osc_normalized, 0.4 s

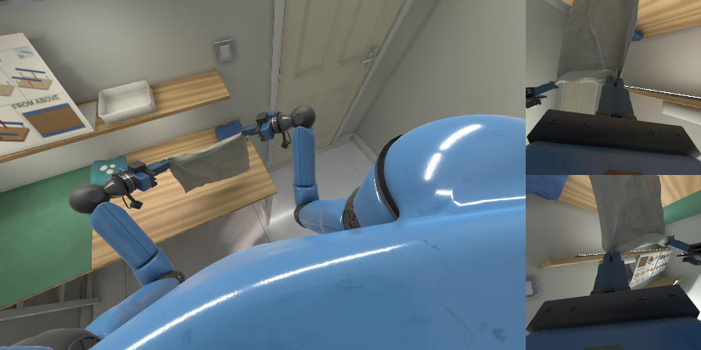R 543 -159 367, 55 67 -50, -77 64 -1, 2. L 543 152 332, 55 -67 -49, 77 64 0, 3. Base. Camera 91 -27 856, 45 -20 -87, -41 -91 0

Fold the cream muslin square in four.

[-0.314, 0.001, -0.072, 0.008, 0.008, 0.052, 1.00, -0.315, 0.004, -0.070, 0.006, 0.009, -0.047, 0.89, 0.000, 0.000, 0.000]
